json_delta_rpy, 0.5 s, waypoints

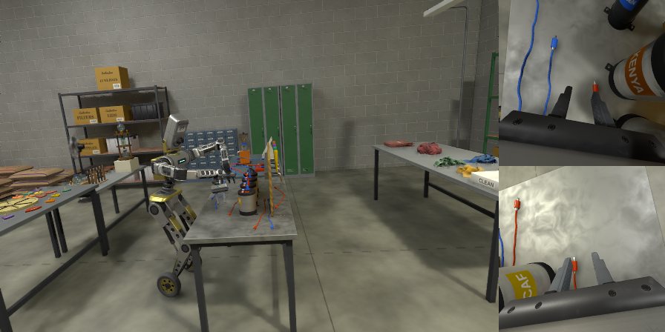R 514 -195 848, 25 -41 -88, -94 -33 -11, 36. L 391 302 851, -3 49 -87, 100 5 0, 36. Base. Camera 1360 -1930 1500, -33 92 -21, 94 32 -7

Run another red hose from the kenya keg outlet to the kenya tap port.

{"right": {"position": {"x": 39.2, "y": 27.5, "z": -39.5}, "rotation": {"roll": -1.6, "pitch": -0.3, "yaw": 0.7}}, "left": {"position": {"x": 46.8, "y": 25.6, "z": -44.3}, "rotation": {"roll": 0.3, "pitch": -0.4, "yaw": -0.1}}}
